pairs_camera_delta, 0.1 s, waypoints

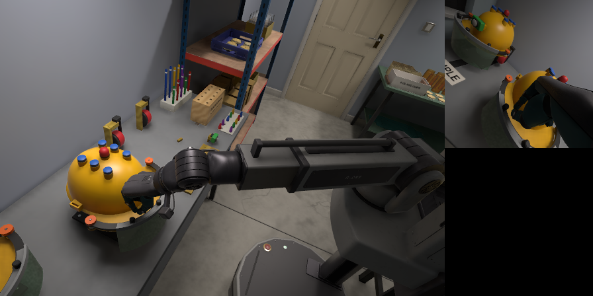R -219 159 637, -24 72 66, -94 -34 3, 0, tips 16 42 122, 18 54 120, 6 35 80, -8 30 70, -17 31 63. Base. Camera 782, 18 -74 -65

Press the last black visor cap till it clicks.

position x=-5 y=+4 z=-5 rotation rx=+2.1 ry=-9.5 rz=-8.6 grip=+1 thumb thumb_x=-1 thumb_y=+6 thumb_z=-2 index index_x=+0 index_y=-2 index_z=-1 middle middle_x=+1 middle_y=-1 middle_z=-2 ring ring_x=+0 ring_y=+0 ring_z=-2 little little_x=+0 little_y=+0 little_z=+1 | base forward=+0 left=+0 turn_left=-0.1
